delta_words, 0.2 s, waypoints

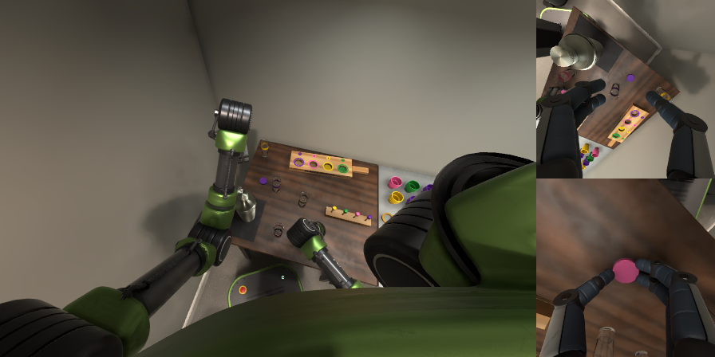R 172 868 197, 0 100 0, -91 0 -42, 28, tips 0 -24 145, 12 22 146, -12 21 146. L -99 563 437, 0 100 0, -27 0 96, 56, tips 0 37 146, 12 -35 146, -12 -35 146. Base. Head -15 60. Camera 885, 0 87 50, 100 0 0

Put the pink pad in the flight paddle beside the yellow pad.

R right 1 up 20 away 5 tipaway 0 close 14t500507498i500494498m500495498 L right 0 tipaway 0 open 1t500501500i500498500m500498500 B500500500
